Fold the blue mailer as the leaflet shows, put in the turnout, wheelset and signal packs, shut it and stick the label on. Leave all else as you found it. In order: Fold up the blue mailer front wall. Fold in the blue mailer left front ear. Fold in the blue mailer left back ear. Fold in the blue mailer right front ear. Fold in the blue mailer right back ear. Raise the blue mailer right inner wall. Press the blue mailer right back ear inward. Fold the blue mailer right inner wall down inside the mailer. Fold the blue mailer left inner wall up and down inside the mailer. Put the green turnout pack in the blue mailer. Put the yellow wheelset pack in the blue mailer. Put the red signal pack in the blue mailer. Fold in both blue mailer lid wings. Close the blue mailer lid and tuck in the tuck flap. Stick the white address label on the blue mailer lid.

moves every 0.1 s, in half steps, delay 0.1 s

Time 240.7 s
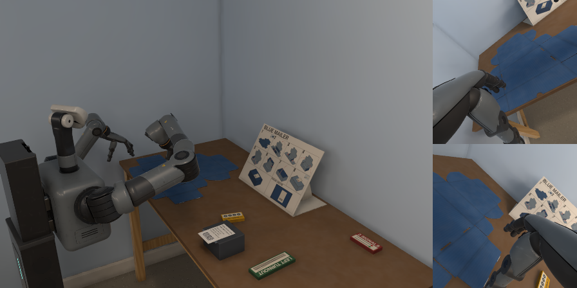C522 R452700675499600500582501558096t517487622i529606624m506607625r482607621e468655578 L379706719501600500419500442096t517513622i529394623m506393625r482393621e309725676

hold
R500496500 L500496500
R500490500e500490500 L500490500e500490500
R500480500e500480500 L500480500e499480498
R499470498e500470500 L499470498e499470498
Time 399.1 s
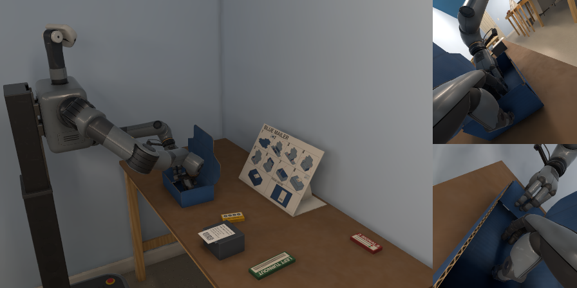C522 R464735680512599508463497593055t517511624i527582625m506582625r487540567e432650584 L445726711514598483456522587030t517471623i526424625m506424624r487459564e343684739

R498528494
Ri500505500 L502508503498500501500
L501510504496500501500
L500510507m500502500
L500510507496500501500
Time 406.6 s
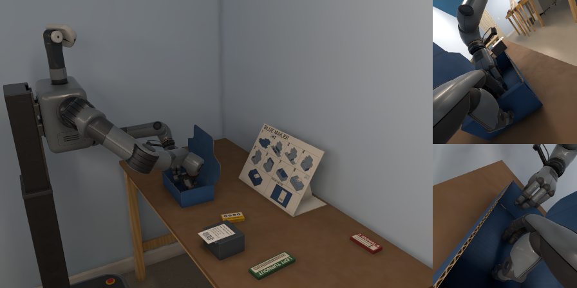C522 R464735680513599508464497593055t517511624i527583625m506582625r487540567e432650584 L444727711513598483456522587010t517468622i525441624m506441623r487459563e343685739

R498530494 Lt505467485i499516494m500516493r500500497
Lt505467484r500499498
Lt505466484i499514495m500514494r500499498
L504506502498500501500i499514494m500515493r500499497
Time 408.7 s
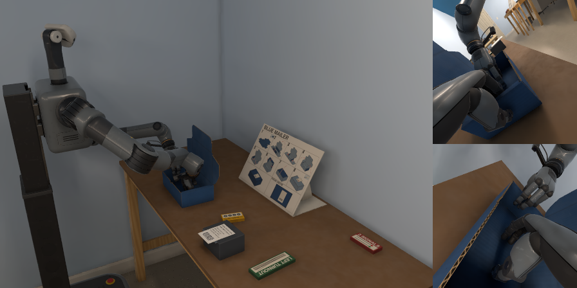C522 R464735680513599509464497593056t517511624i527583625m506584625r487540567e432650584 L444728711514598485457520588005t517467622i524445623m506445623r486457556e343684739

Rt501494500 L506506498509498508500t500501500i500498500m500498500r500500501
R494506499i501512500 L506486498509500508500t500502499i500498499m500498500
R490464507496504501500i501513500 L504456502506500508500t500502500i500497500m500497500
R491422504t500498500 L498430504506500505500t500509501i501488501m500488501r500501504
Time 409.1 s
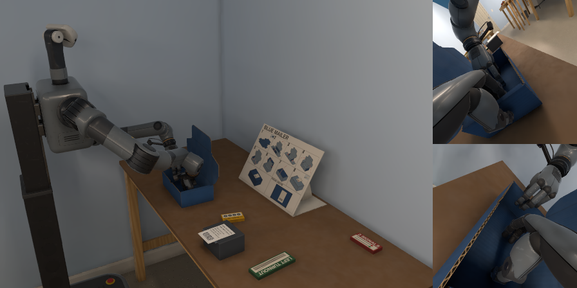C522 R463735680512599507464498593066t517506623i528592624m506585625r487540567e432649584 L445726711509599491456512589010t517469622i524443623m506442623r486457557e344684739

R493400485t499502500i499494500 L491424504507500502500t500515501i502483501m500483501r500501505
R494410462501506502500t499503500i499490500 L484434509505494504500t500519501i502479501m500480501r500501505
R500426447501512504500 L479454521505482504500t500520500i502480500m500480500r500501505
R507442434499520508500e479438446 L475470529504472502500t500516500i502484500m500484500r500501504
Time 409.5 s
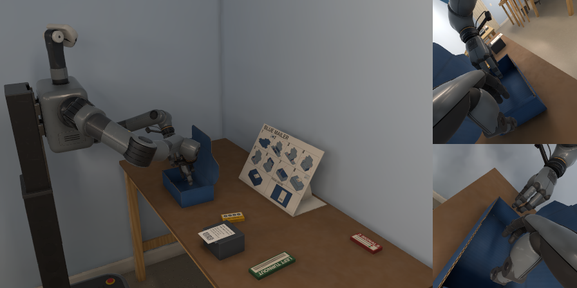C522 R462715675512599506468498595063t517507623i527587624m506585625r487540567e432640576 L442711713506600496452507587046t517485623i526423625m506423625r487458562e345683742

R513454425499526511500e471438446 L473474533504470502500t500508500r500501504
R510470437500524510500e474452459 L476480528502476503500
R504488469
hold
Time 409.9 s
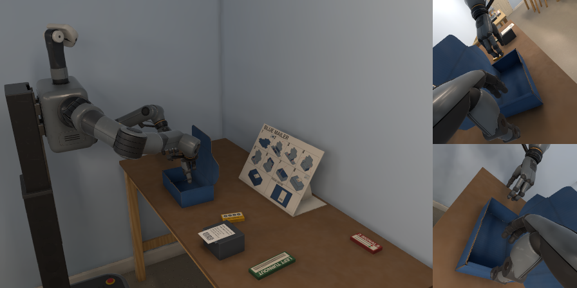C522 R464706661507600505484497599061t517508623i527585624m506585625r487540567e426627564 L437706720505600499436504577069t517497623i527411625m506410624r487459566e338684743

L503502500
R501504502
L500500500
R496500498
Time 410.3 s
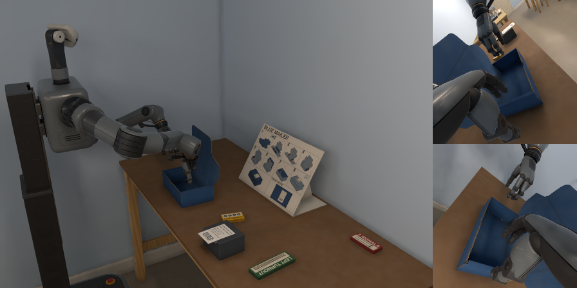C522 R465706662506600505484497599061t517508623i527585624m506585625r487540567e426627564 L437706720505600499436504577070t517496623i527411625m506410624r487459566e337684743

R496500498 L496498498
R499500498
R499500498
hold
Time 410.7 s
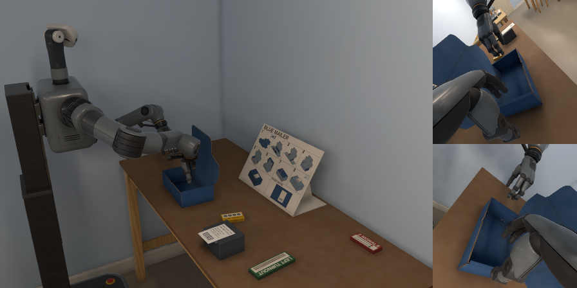C522 R464706661506600505484497599061t517508623i527585624m506585625r487540567e426626564 L437706719505600499436504577070t517496623i527411625m506410624r487459566e337684743

hold
R495502504500498500500 L497498502500498500500
R470504523502486499500 L489490521500484500500
R440506543503472498500 L480482546500470500500
R425506553505466496500 L478478557500462500500e464508492
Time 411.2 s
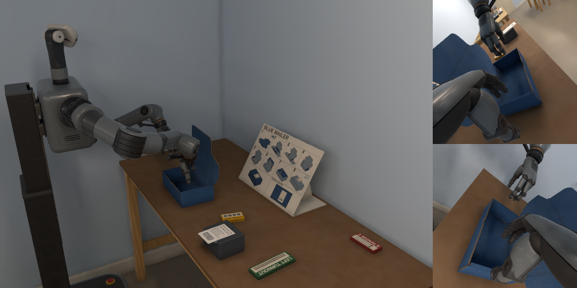C522 R461707663506600505480496598061t517508623i527585624m506585625r487540567e426627564 L436705721505600499433504574070t517496623i527411625m506410624r487459566e336684743

R423504554505466496500 L482476562500462500500e473508491
R423506554505466496500 L489478561500462500500
R426508554503464498500 L496480561500462500500
R427506553503464498500 L501480560500462500500
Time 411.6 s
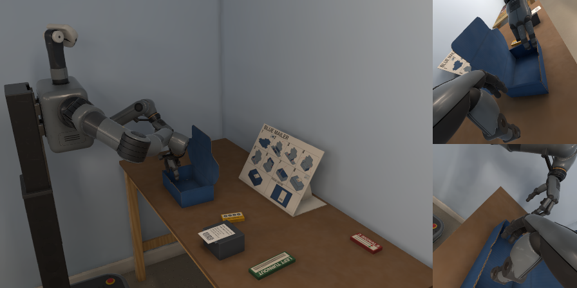C522 R445708675507599510455494589061t517508623i527585624m506585625r487540567e429633569 L432700734505600500415504552070t517496623i527411625m506410624r487459566e329686742

R426506554505466496500 L503480563500462500500
R426506554505466496500e520530545 L506480564500462500500
R429506549503468498500 L507480562500462500500
R457504530502480499500 L512482561500462500500
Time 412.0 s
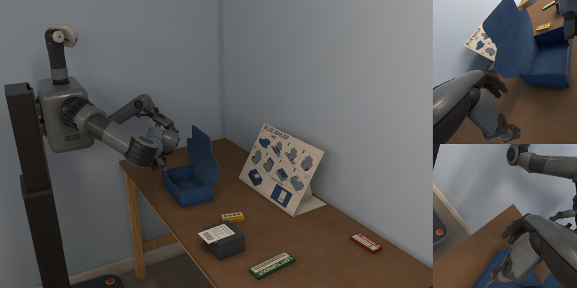C522 R429709686507599515433493574061t517508623i527585624m506585625r487540567e433640578 L433695748505600501403505526070t517496623i527411625m506410624r487459566e329686742

R486502511502492499500 L515484562500462500500
L516484561500462500500
L517484558500462500500
L519482558500462500500
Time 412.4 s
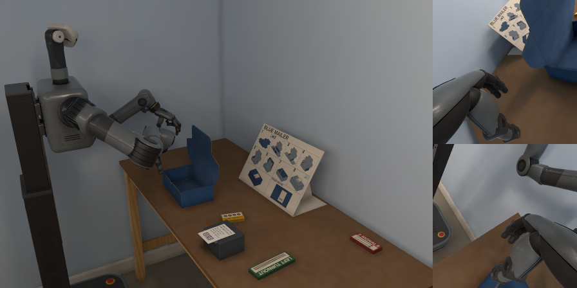C522 R423710690506598517427493568061t517508623i527585624m506585625r487540567e434643582 L436692761504600501400504497070t517496623i527411625m506410624r487459566e333685743

L522484561500462500500
L523486560500462500500
L523486560500462500500
L525484559502462499500
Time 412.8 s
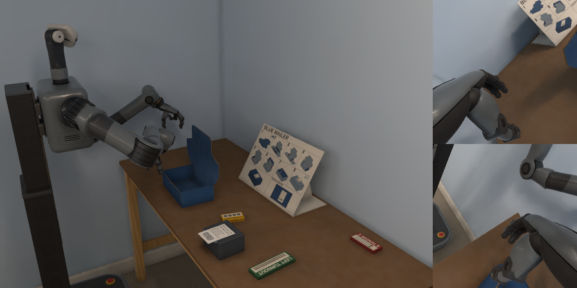C522 R423709690506598517427493568061t517508623i527585624m506585625r487540567e434643582 L440688774503600501405504469070t517496623i527411625m506410624r487459566e340683744

L527484558502462499500
L527486558500462500500
L527488558500462500500
L528486557500462500500
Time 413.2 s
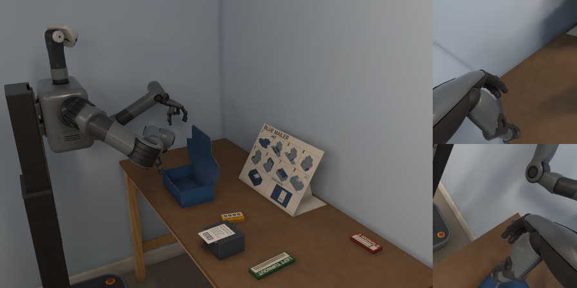C522 R423709690506598517427493568061t517508623i527585624m506585625r487540567e434643582 L446685787503600502418503443070t517496623i527411625m506410624r487459566e349679747

L527488552500464500500
L517492532502478499500
hold
hold
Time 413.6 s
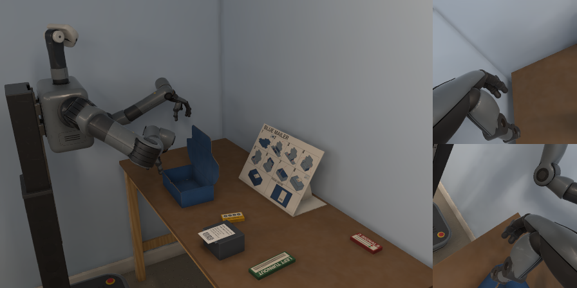C522 R423710690506598517427493568061t517508623i527585624m506585625r487540567e434643581 L451683798502600502434503425070t517496623i527411625m506410624r487459566e358674749

L497500500500500500500
hold
hold
R503500500
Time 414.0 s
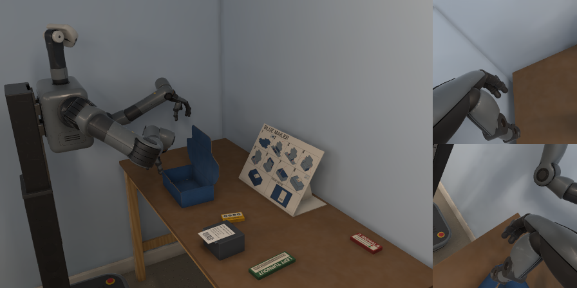C522 R423709690506598517427493568061t517508623i527585624m506585625r487540567e434643582 L451683798502600502434503425070t517496623i527411625m506410624r487459566e358674749

R503498500 L500500500
L500500500
hold
hold
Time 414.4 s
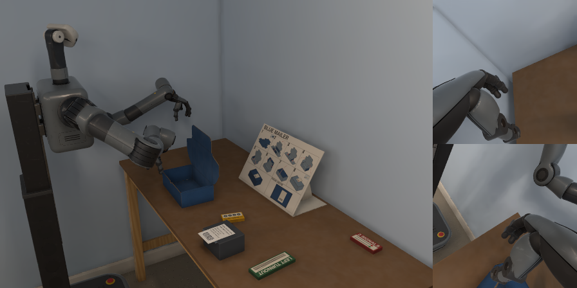C522 R423709690506598517427493568061t517508623i527585624m506585625r487540567e434643582 L451683798502600502434503425070t517496623i527411625m506410624r487459566e358674749

B500500498
B500500493
L500500500 B500500485
B500500476
L503500498 B500500467
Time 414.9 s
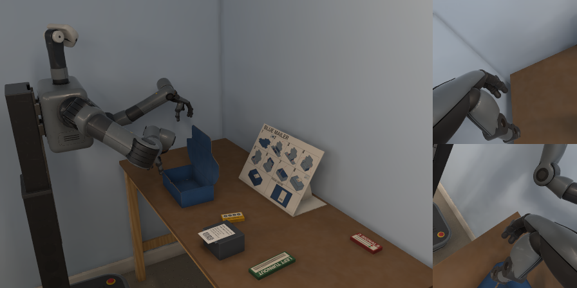C522 R424709688507598516429493570061t517508623i527585624m506585625r487540567e433643580 L455683795503600502432503427070t517496623i527411625m506410624r487459566e360674748

R500500497 B500500460
L502498496 B500500454
B500500448
R499500498500502500500 B500500442
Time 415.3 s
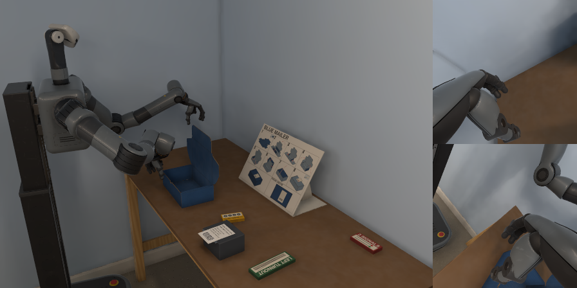C522 R428709676509598516438493578061t517508623i527585624m506585625r487540567e424643569 L471683778503600502423503436070t517496623i527411625m506410624r487459566e370673744

B500500436
L500500497 B500500431
B500500426
B500500423
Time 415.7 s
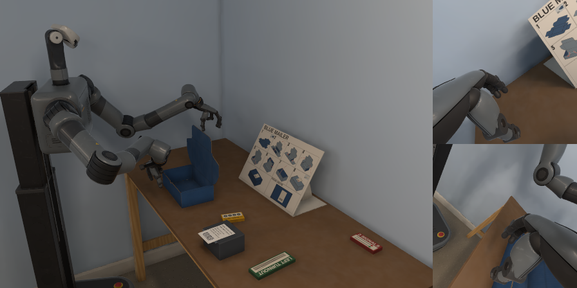C522 R430709657512598513455493589061t517508623i527585624m506585625r487540567e406643553 L493683748503600501412503452070t517496623i527411625m506410624r487459566e386673735

B500500420
B500500417
B500500416
B500500415
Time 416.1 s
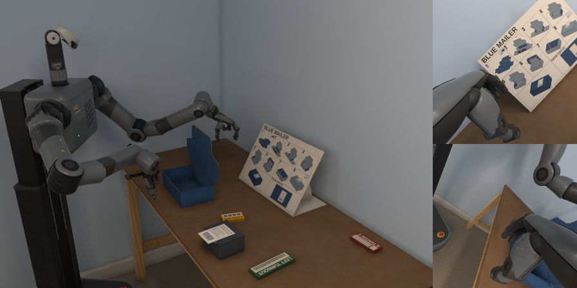C522 R427709633514598510477493597061t517508623i527585624m506585625r487540567e380643538 L510683707503600501403503474070t517496623i527411625m506410624r487459566e403673720

B500500415
L500498500 B500500416
B500500418
B500500420
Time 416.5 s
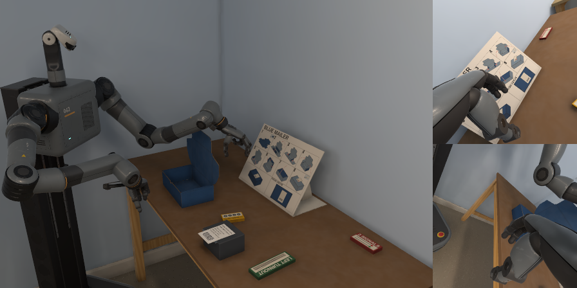C522 R419709610517598506502493600061t517508623i527585624m506585625r487540567e349643530 L518683661503600500400503499070t517496623i527411625m506410624r487459566e418673700

R500500500 B500500423
B500500427
B500500432
B500500437
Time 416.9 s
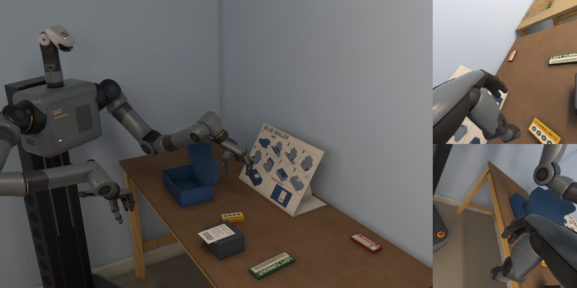C522 R406709591518598503525493597061t517508623i527585624m506585625r487540567e319643529 L514683619503600499402503522070t517496623i527411625m506410624r487459566e426673679

L500500503 B500500443
B500500450
B500500457
B500500464
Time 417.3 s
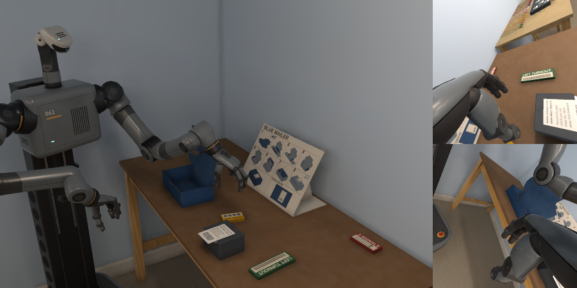C522 R395709580518598500540493591061t517508623i527585624m506585625r487540567e298643533 L506683589503600499407503538070t517496623i527411625m506410624r487459566e428673662

R501500502 L502500503 B500500471
B500500478
B500500486
R501498502500498500500 L500500503
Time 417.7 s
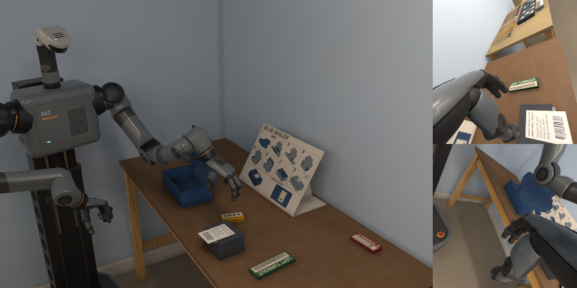C522 R388710575518598498548493588061t517508623i527585624m506585625r487540567e287643537 L500683575503600498411503545070t517496623i527411625m506410624r487459566e429673654

B503500501
B510500505
B517500508
B525500511
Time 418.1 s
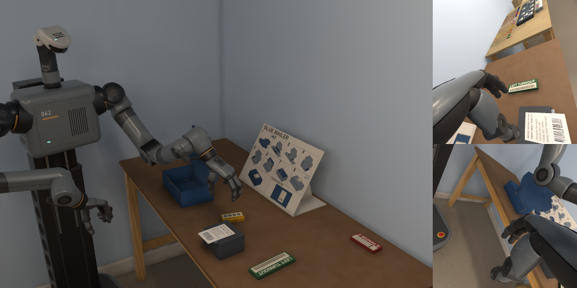C522 R390709574518598498547493588061t517508623i527585624m506585625r487540567e287643536 L501682575503600498411504545070t517496623i527411625m506410624r487459566e430674652

B532501514
R503502498 B538501517
B544501518
B549501519
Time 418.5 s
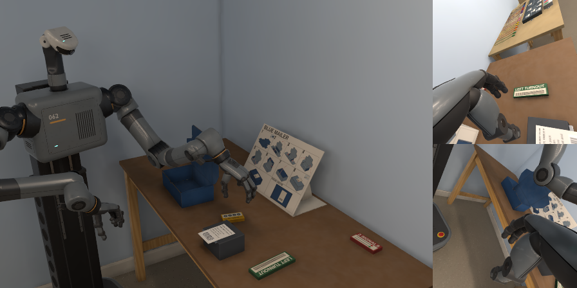C522 R404709565518598499543493590061t517508623i527585624m506585625r487540567e301643524 L514683571503600498409504541070t517496623i527411625m506410624r487459566e438674646

L503502500 B554501522
B559501524
B563502525
B566502528
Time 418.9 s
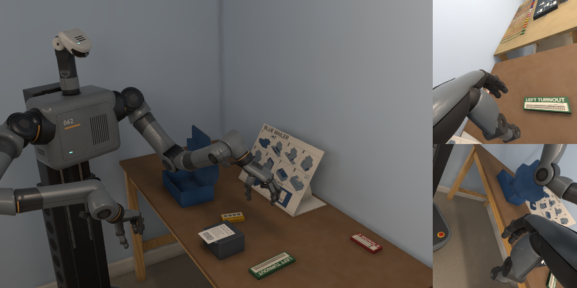C522 R425709552518598500537493593061t517508623i527585624m506585625r487540567e325643506 L536683566503600499406504535070t517496623i527411625m506410624r487459566e454674636

R503500500 B568502528
B569502527
B569502528
B569502528
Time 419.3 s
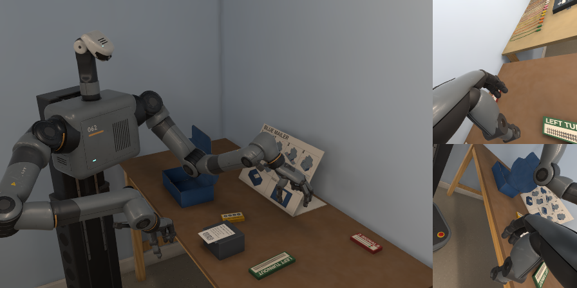C522 R454709539518598502528493596061t517508623i527585624m506585625r487540567e357643484 L563683562503600499404503526070t517496623i527411625m506410624r487459566e475674625

B568502527
B566502527
B563502526
B560502524
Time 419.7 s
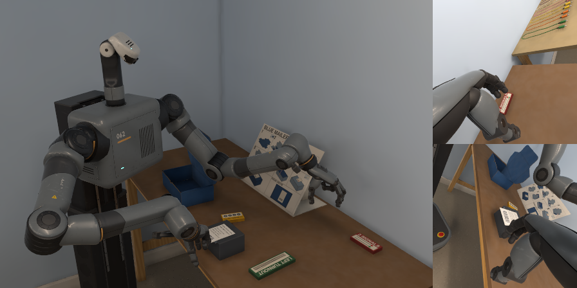C522 R484709528517598503520493598061t517508623i527585624m506585625r487540567e392643465 L590683560503600499402503518070t517496623i527411625m506410624r487459566e497674615

B556501522
B551501519
B545501518
L497496500 B540501517
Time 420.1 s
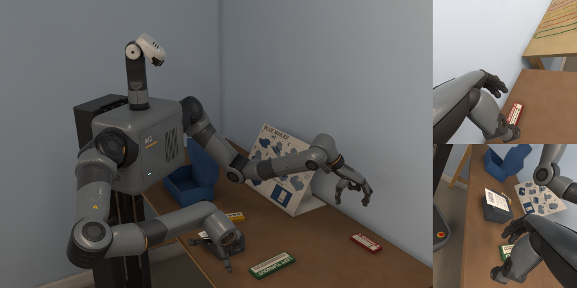C522 R508709521517598505514493599061t517508623i527585624m506585625r487540567e421643451 L612683560503600499401503512070t517496623i527411625m506410624r487459566e516674609

B533501514
B526501510
B519500507
B513500503
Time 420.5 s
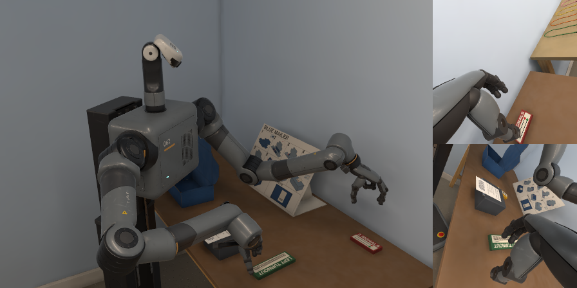C522 R522709518517598505510493599061t517508623i527585624m506585625r487540567e440643444 L624683561503600500400503508070t517496623i527411625m506410624r487459566e527673606

hold
L496498501
hold
hold
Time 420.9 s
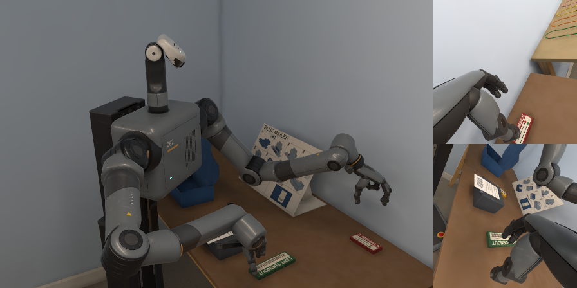C522 R523709517517598505510493599061t517508623i527585624m506585625r487540567e443643443 L626683560503600500400503508070t517496623i527411625m506410624r487459566e530674604

hold
hold
hold
hold
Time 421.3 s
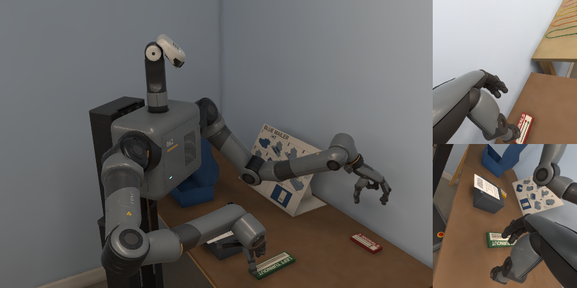C522 R524709517517598505509493599061t517508623i527585624m506585625r487540567e443643443 L626683561503600500400503507070t517496623i527411625m506410624r487459566e530674605

hold
R521496527500486497500t500495500i500505500m500506500 L502522519497486500500t500501500i500499500m500499500
R544492554499470496500t500490500i501510500m500510500 L504546538497474500500
R555496569499464496500 L505560546497468500500i500499500
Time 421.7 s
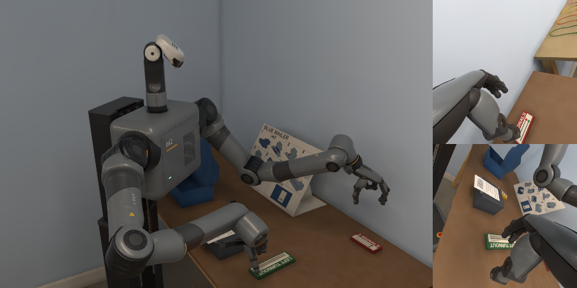C522 R526709521518598507502493600066t517506624i527588625m506588625r487540567e446644444 L625686563504600499400504500070t517497623i527410625m506410624r487459566e529674605

R555504569499466496500 L505558546494468499500i500499500
R552508568498466494500m500502500 L504556545494468499500
R550510565500464493500 L502554542496468498500
R551510564501466494500 L502554542496468498500
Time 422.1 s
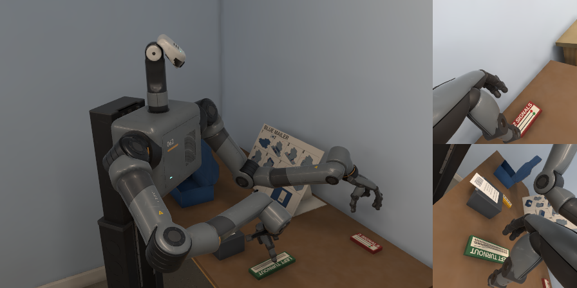C522 R538710536519598511475494597081t516498623i528595624m506595625r487540567e466649453 L627698573505600496403503477072t516497623i528409625m506409624r487459566e524678607

R554510564501466494500 L503554543497468500500
R554510567500466493500 L504554545497468500500
R550508562498468494500e570490575 L503552543497472500500
R529504538499480496500 L499532526497482500500
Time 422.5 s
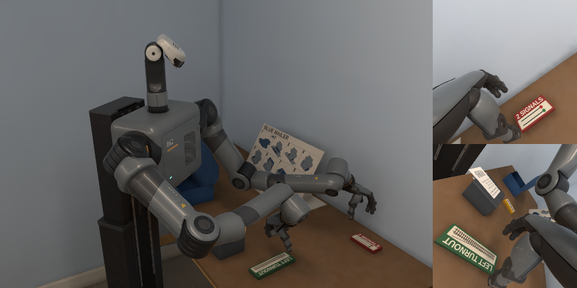C522 R549712551520597516451496587081t516498623i528595624m506595625r487540567e483651469 L627710582506600494411503454072t516497623i528409625m506409624r487459566e521680607

L500510507
hold
R498498497
hold
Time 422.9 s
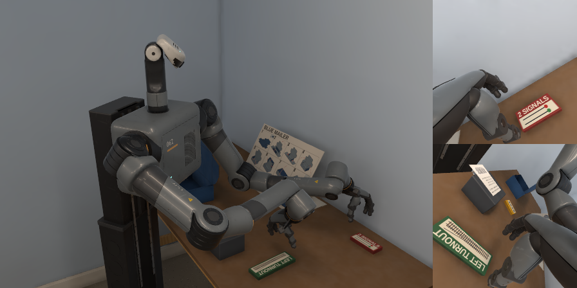C522 R551712554520596517446496584081t516498623i528595624m506595625r487540567e488650475 L627713584507600494414503450072t516497623i528409625m506409624r487459566e520681607

hold
hold
R500500500 L501498502
R500500500
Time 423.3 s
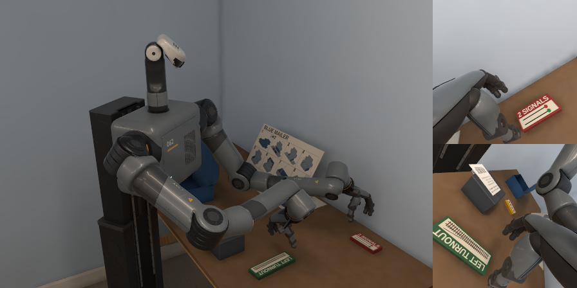C522 R551712554520596517446497584081t516498623i528595624m506595625r487540567e488650475 L628713584507600494414503450072t516497623i528409625m506409624r487459566e520681607

hold
hold
R474532489t500503500i500496500m500497500 L513532477t500498500i500502500m500502500
R450566478500498500500t500505501m500498500 L526562455t500493500i500503500
